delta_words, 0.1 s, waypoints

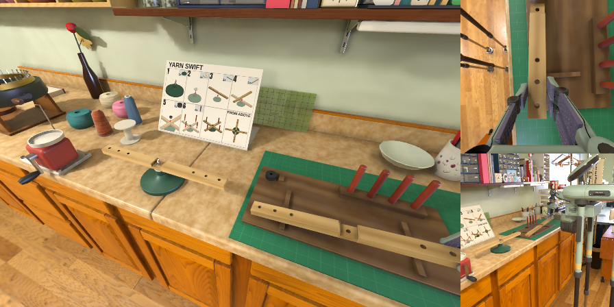R 414 345 158, -26 96 12, 42 0 91, 32. Base. Camera 446, 0 61 80, 100 0 0

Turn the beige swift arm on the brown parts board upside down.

R left 5 up 17 near 4 tipaway 3 cw 1 tipleft 6 close 2 B500500500
